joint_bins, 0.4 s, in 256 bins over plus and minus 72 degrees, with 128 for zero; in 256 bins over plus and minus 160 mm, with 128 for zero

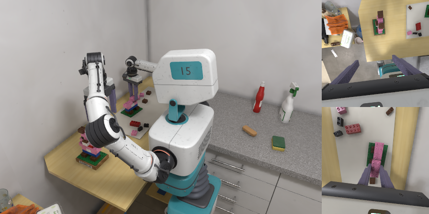R joints 104 45 -96 57 -83 99 -70, 568 -407 110, -1 1 -100, 99 -15 -1, 30. L joints 161 31 -118 87 148 -109 51, 331 172 379, 0 0 -100, 0 -100 0, 128. Torso joints 342. Base. Camera -286 838 1004, 39 -74 -55, -89 -46 0

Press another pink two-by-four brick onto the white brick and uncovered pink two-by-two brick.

127 128 128 127 128 127 128 0 128 128 128 128 128 128 128 255 128 128 128 128
